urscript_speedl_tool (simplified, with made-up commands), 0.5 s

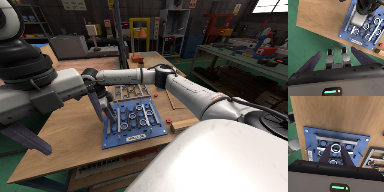R -179 441 353, 14 99 3, -23 0 97, 39. L -191 252 150, 0 100 0, 73 0 68, 128. Base. Head -43 39. Camera 1344, 0 63 78, 100 0 0

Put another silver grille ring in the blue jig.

right: speedl(in_tool([0.005, 0.001, 0.018, 0.00, 0.00, 0.00]), a=5)
right: rq_move(198)
left: speedl(in_tool([0.000, 0.000, 0.000, 0.00, 0.00, 0.00]), a=5)
left: rq_move(0)
set_base([0.000, 0.000, 0.000])
set_head([0.00, 0.00])
